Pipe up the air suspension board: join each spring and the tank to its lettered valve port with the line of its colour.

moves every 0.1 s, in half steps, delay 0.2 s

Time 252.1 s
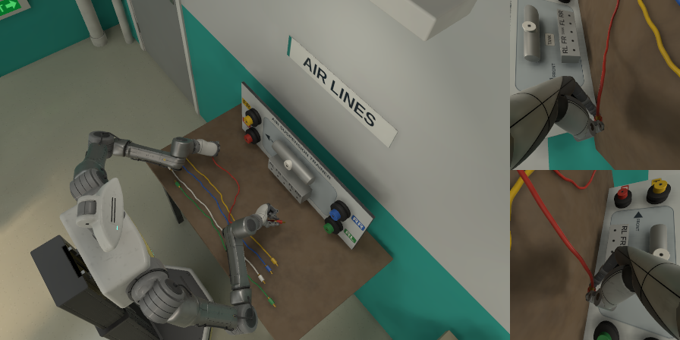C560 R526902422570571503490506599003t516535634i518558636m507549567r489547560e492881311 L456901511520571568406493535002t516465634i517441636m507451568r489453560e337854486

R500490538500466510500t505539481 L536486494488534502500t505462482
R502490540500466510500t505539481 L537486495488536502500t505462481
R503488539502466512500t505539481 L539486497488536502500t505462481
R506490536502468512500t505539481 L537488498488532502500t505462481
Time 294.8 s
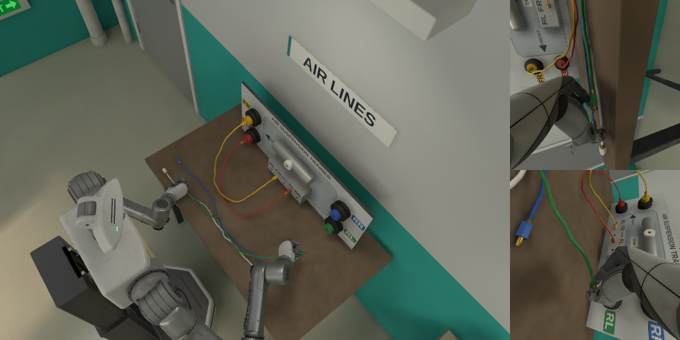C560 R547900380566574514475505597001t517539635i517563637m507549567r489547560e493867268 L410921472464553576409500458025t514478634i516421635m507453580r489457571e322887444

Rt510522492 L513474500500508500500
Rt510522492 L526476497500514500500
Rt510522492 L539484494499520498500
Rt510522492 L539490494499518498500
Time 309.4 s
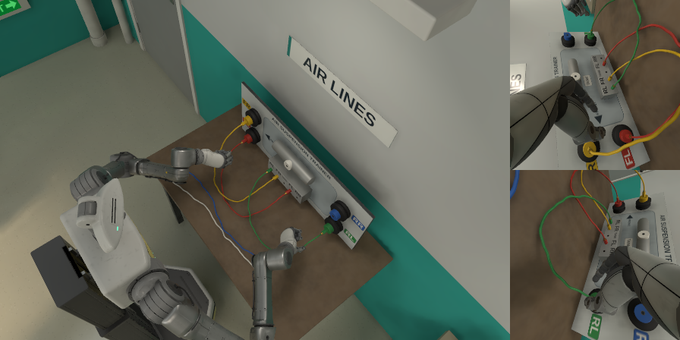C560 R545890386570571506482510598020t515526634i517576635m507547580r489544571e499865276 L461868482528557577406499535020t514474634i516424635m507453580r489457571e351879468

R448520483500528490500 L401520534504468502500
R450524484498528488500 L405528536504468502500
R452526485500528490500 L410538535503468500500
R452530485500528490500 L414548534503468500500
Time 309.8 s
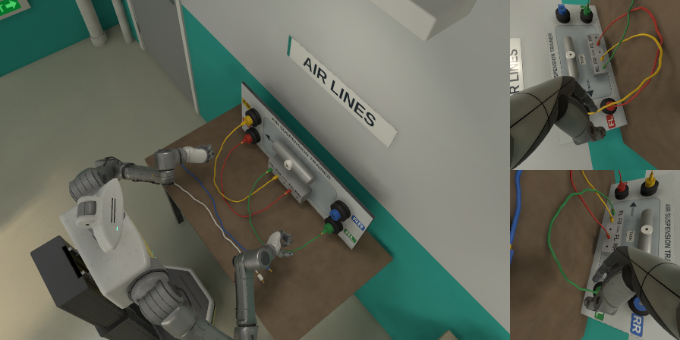C560 R535894382576565491504510599020t515526634i517576635m507547580r489544571e486878279 L439872490510556582401498514020t514474634i516424635m507453580r489457571e335881461

R453532487501528489500 L420558534503468500500
R454532488501528489500e442544527 L426568532503470500500
R457534489502528490500 L433576529504470502500
R460536489502528490500 L445584524504468502500
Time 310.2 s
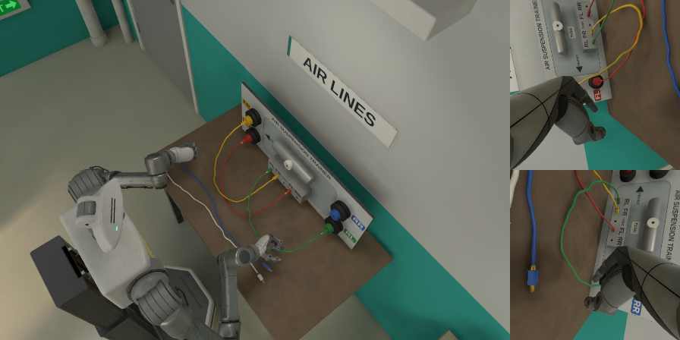C560 R526900378576560477523508597020t515526634i517576635m507547580r489544571e473889284 L423882497494556583400499493020t514474634i516424635m507453580r489457571e321884448

R463540489502528490500 L457592520503468500500
R467542491502528493500 L469598515501470502500
R472538494502524493500 L478590511501474502500
R481528495501518494500 L487566506503482500500
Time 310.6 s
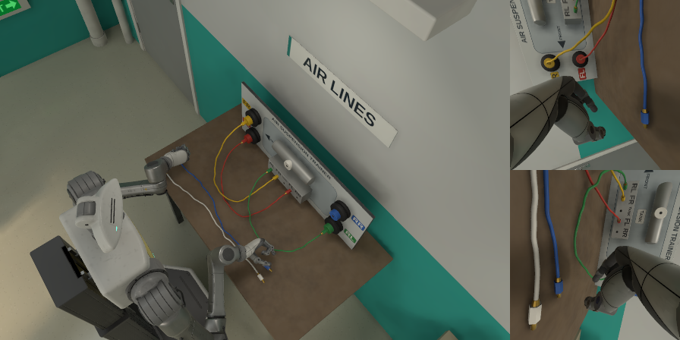C560 R516909375573556461545503589020t515526634i517576635m507547580r489544571e460896290 L410903502472554579405499468020t514474634i516424635m507453580r489457571e319890434

R487516497502512496500 L494542502502490499500
L497518500500496500500
R497500497 L499504498500498500500
L499498498
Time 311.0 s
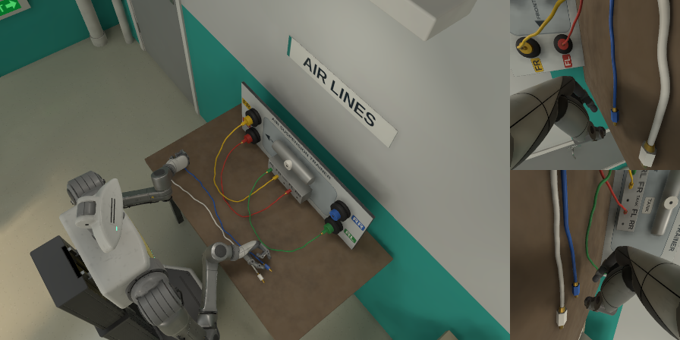C560 R513913375571554455554500584020t515526634i517576635m507547580r489544571e455898293 L408913503465554577409499459020t514474634i516424635m507453580r489457571e322893428

hold
hold
hold
R502500499
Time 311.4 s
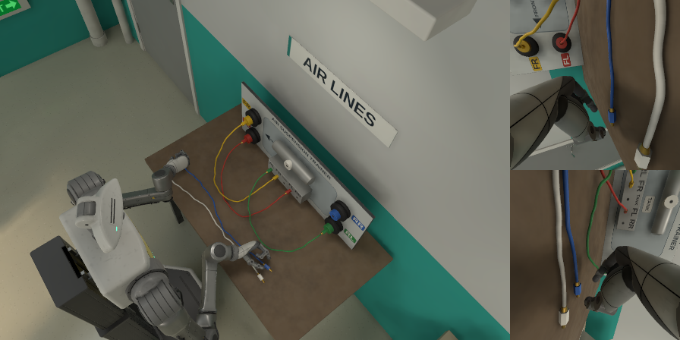C560 R513913375571554455554500584020t515526634i517576635m507547580r489544571e455898292 L408914503465554577409499459020t514474634i516424635m507453580r489457571e322893428

R503500497
hold
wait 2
R500510497t501503500i500498500 L503508497500494500500t501496500i500502500
R503522497500498500500t501505500i500496500 L505520496500488500500t501494500i500504500
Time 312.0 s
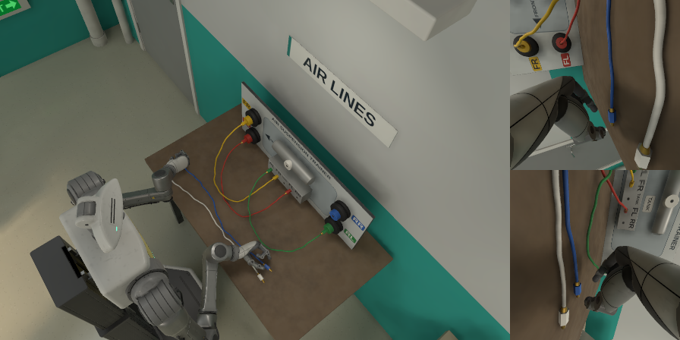C560 R514913375571554455554500584020t515526634i517576635m507547580r489544571e455898292 L408913503465554577409499459020t514474634i516424635m507453580r489457571e322893428

R503530497i500496500 L506528495500486500500
R502532499t501504500i500495500e505496493 L505532496500488500500t501495500i500504500
R502532499t501504500i500495500 L503532497500492500500t501496500i500504500
R500528500i500495500 L499528498t501496500i500504500
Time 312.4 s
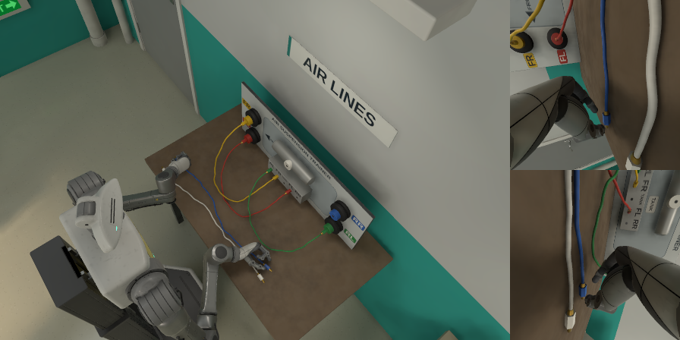C560 R515919374571554455553500585013t515531634i517572635m507547580r489544571e455898291 L409919503458554573413499450012t515468634i517428635m507453580r489457571e328896425

R497522500t500499500i500495500 L499522498t500501500i500504500
R497524497i501495500 L499524498i501505500
Ri501493500 Lt500501500i501506500
Ri501493500 L497524500i501506500
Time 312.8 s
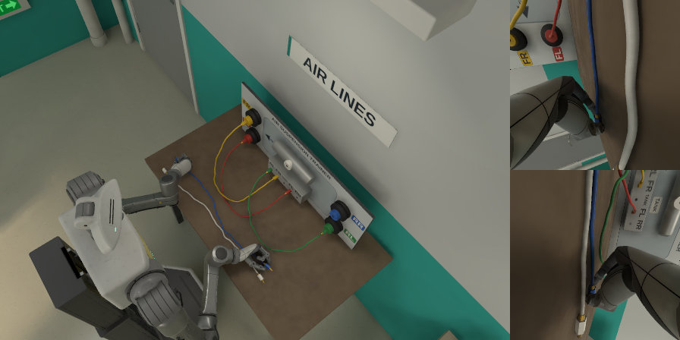C560 R515921375572553455553499585010t515532634i516569636m507547580r489544571e455897291 L410921503457552574414500449009t516467634i516430636m507453580r489457571e330896424

Ri501491499 Li501507500
Ri502489499 Li501508499
Ri502488498 Li501510499
Ri502488498 Li502511499
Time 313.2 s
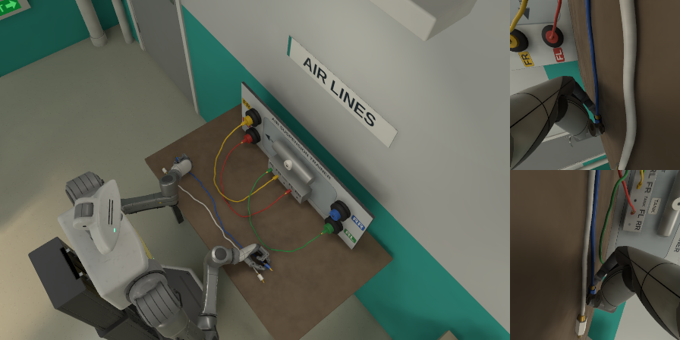C560 R515921375573552456552498585010t515531634i516567637m507547580r489544571e455897291 L410921503458552574413501450010t515468635i516432637m507453580r489457571e330897424

R500518497t502519495i505474491m500500498r500500499 L497520500i502511499
R500514497t504536485i508459478m500500496r500500497 L496514498t501490497i503516495
R499504496t506548475i512447465 L496506498t503470490i506534485m500500497r500499498
R496496495t505541477m500500497r500500497 L496494498t506455478i511549471r500500497e496498508
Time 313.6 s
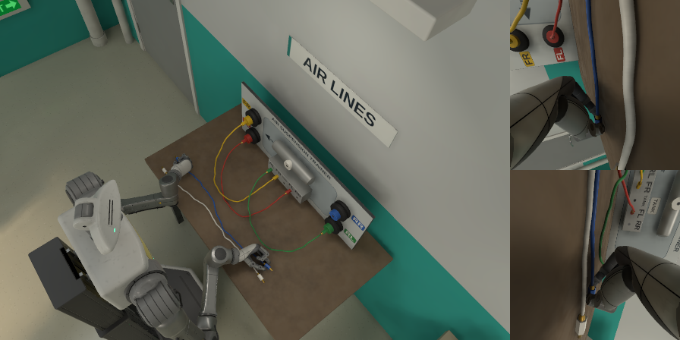C560 R515921375573552456553498585003t516537633i517564638m507547579r489544571e455898291 L410921503457552574414501450008t516468635i516435638m507453580r489457571e329897424

R493478498t505540477m500500497r500500497 L498478494t506455475i512553465m500500496r500500497
R491460502t505538478m500500497r500500497 L501462492t506457475m500500497r500500497
R490460503t503532484i510452472m500500497r500500497 L504458492t504463481i510546472m500500497r500500497
R493470504t502524489i509458478m500500497r500501497 L504468492t503473487i509542478m500500497r500500497
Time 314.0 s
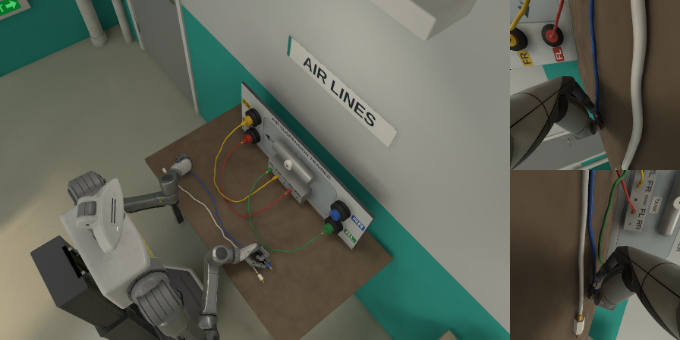C560 R514917375572554455553500585000t517542632i517565637m507547574r489544566e455898292 L410917502457554573414499449000t517459633i517436637m507453576r489456568e329897425

R497482503t501517494i507465485m500500497r500501497 Lt501481492i507535484m500500497r500499497
Rt501515495i506469487m500500497r500501497 L500494497t501483494i506531487m500500497r500499497
Rt501519493i505472489m500500497r500501497 Lt501480493m500500497r500499497
Rt502523491i504476490m500500497 Lt502477492i505526489m500500497r500499497
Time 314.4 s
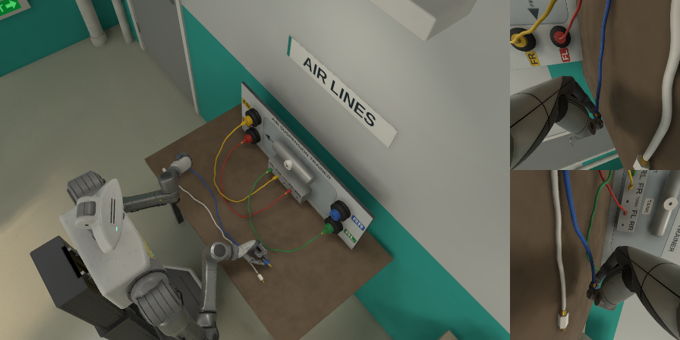C560 R513913376571554455553500585001t516537634i517561636m507547571r489545563e455898293 L411913501457554572414499449001t517462633i517438637m507452573r489456564e330897425

Rt502524491m500501498r500501499 Lt503475491m500500497
R500498497500498500500t502523491m500501498r500501499 L500498497t502475490i504523490m500500497r500499498
R509486492498496501500t502521492i502477490 L503488487500504500500t502477491i504522491m500499498r500499499
R519472485500492503500t502520493i501478491r500501500 L507472474497510500500t503478492
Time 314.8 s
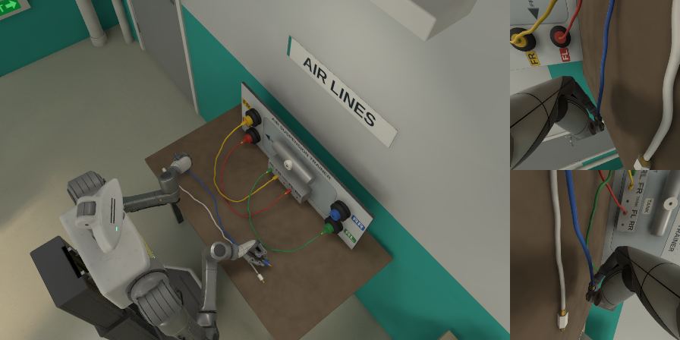C560 R513913376572554456553500585002t516536634i520560637m507548568r489546560e455898293 L411913501457554572414499449002t516464634i518440636m507452569r489454561e330897425

R534454475501486504500t503520493i502479491e542476460 L513452456496518501500t502479492i502522491
R547438466501480507500t503520493i502480492 L519436441493524501500t502479493i502521492
R555432466501478507500t503522492i499478490 L531434433493526501500t503478492i501523490
R554436471501478507500t504525490i500474488 L544440433491528502500t504474490i499527487e521504519
